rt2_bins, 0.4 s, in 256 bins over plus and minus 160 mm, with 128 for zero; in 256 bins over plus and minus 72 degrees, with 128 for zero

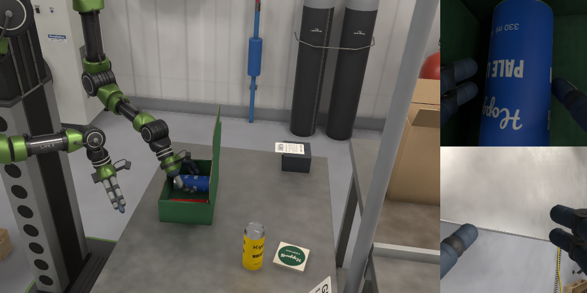R 301 -198 96, 56 -57 -60, 23 -59 77, 64, tips 0 -41 146, 12 40 146, -12 40 147. L 473 53 41, 56 30 -77, 10 -95 -30, 64, tips 0 42 146, 12 -40 147, -12 -40 146. Base. Camera 797 -1140 943, -16 84 -52, 98 19 1

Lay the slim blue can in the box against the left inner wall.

0 128 128 128 128 128 128 125 128 128 128 128 128 128 128 128 128 124 130 139 156 128 127 125 128 128 128 128 128 128 128 128 128 128 128 128
